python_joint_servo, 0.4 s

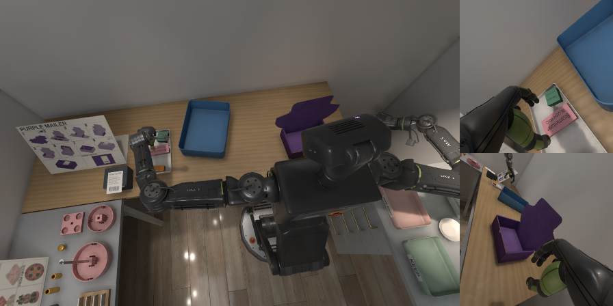R joints 94 114 -106 113 -45 52 105, 303 -405 190, 17 20 -96, 61 75 27, 30, tips 15 25 125, 23 69 125, 6 69 125, -10 40 66, -21 39 59. L joints 93 88 -108 74 97 -38 -19, 443 647 146, -1 14 -99, -100 -1 1, 67, tips 15 -5 124, 24 -88 125, 7 -88 125, -10 -40 66, -21 -39 60. Torso joints 464. Base. Camera -136 302 1130, 41 -3 -91, -15 -99 -3
right.servo_j([1.638, 1.997, -1.858, 1.975, -0.793, 0.914, 1.841])
right.gripper.move(0.030)
right.move_thumb(0.015, 0.025, 0.125)
right.move_index(0.023, 0.069, 0.125)
right.move_middle(0.006, 0.069, 0.125)
right.move_ring(-0.010, 0.040, 0.066)
right.move_little(-0.021, 0.039, 0.059)
left.servo_j([1.626, 1.544, -1.884, 1.296, 1.693, -0.671, -0.327])
left.gripper.move(0.067)
left.move_thumb(0.015, -0.005, 0.124)
left.move_index(0.024, -0.088, 0.125)
left.move_middle(0.007, -0.088, 0.125)
left.move_ring(-0.010, -0.040, 0.066)
left.move_little(-0.021, -0.039, 0.060)
torso.move(0.464)
base.move(0.000, 0.000, 0.000)

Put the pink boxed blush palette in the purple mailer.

right.servo_j([1.644, 2.006, -1.865, 1.964, -0.782, 0.926, 1.822])
right.gripper.move(0.029)
right.move_little(-0.022, 0.039, 0.059)
left.servo_j([1.635, 1.560, -1.877, 1.326, 1.661, -0.680, -0.300])
left.gripper.move(0.068)
base.move(0.020, 0.027, 0.005)
